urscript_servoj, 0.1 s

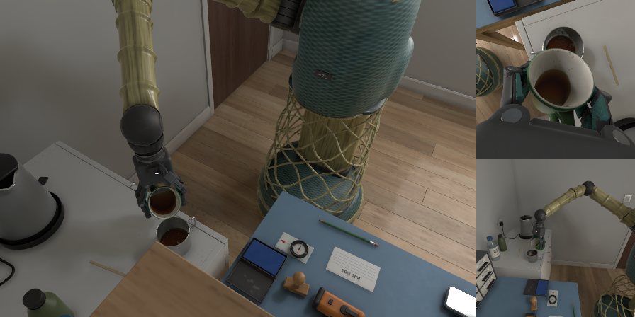R joints 123 29 46 89 123 58 -15, 853 -143 117, 10 13 -99, 83 -55 1, 77. Torso joints 537. Camera 1173 283 838, -56 -36 -74, -54 84 0
servoj([2.1408, 0.5111, 0.8024, 1.5583, 2.1511, 1.0061, -0.2609])
rq_move(79)
set_torso([0.537])

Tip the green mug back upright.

servoj([2.1439, 0.5616, 0.8118, 1.6022, 2.1340, 0.9356, -0.2605])
rq_move(101)
